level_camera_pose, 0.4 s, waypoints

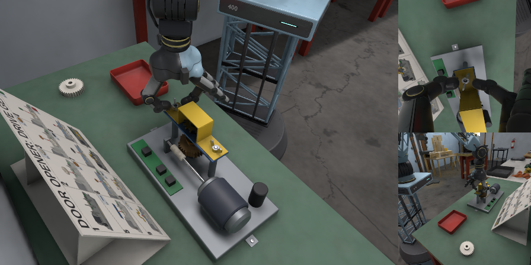R -26 533 554, 0 100 -1, 93 1 38, 25, tips 0 -23 158, 30 125 157, 0 26 160, -30 125 157. Camera 676, 5 75 66, 100 -7 0
R493633389500600499593501538025t500500500i500500500m500500500r500500500

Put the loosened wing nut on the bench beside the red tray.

R494633389500600500595500532020t500501499i500499500m500495500r500499501
